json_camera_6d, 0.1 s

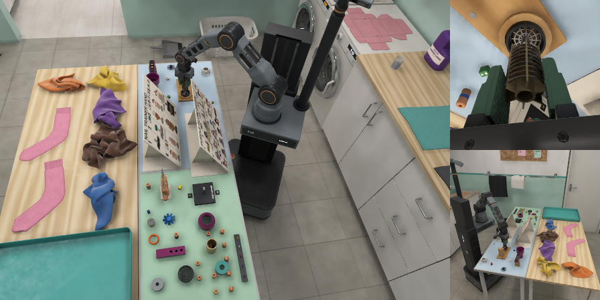R -229 -385 1740, -8 56 83, 94 33 -13, 35. Base. Camera 1347, 7 -56 -83
{"arm": {"position": [-0.229, -0.385, 1.740], "rotation": [0.345, -0.763, 0.547, 0.935, 0.328, -0.133], "gripper": 0.035}, "base": [0.000, 0.000, 0.000]}

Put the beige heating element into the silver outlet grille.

{"arm": {"position": [-0.229, -0.380, 1.748], "rotation": [0.345, -0.764, 0.545, 0.935, 0.330, -0.130], "gripper": 0.028}, "base": [0.000, 0.000, 0.000]}
